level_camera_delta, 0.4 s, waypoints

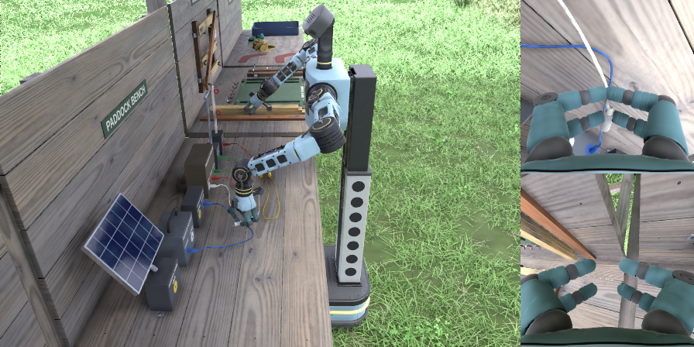R -102 831 2184, -59 71 38, -37 18 -91, 25, tips 19 -20 109, 19 21 109, -19 21 109, -19 -21 110. L -92 907 1235, -5 100 -3, 65 1 -76, 0, tips 19 4 107, 19 -6 107, -19 -10 106, -19 13 107. Base. Camera 977, -2 49 87, 100 4 0

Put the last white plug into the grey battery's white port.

R501500501t500499500i500500500m500501499r500500499 L437513487500573495500t500486486i500521477m500521479r500478478 B500499500
